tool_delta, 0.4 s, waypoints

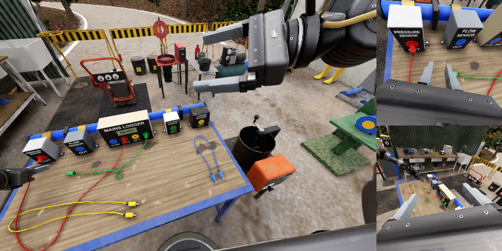R 33 94 266, -91 28 30, 18 -39 90, 110. L -637 547 286, 1 70 72, 100 0 -2, 29. Base. Head -7 45. Camera 640, 0 71 71, 100 0 0

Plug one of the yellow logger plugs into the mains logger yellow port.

R500500500 L477604469460499538500 B500500500
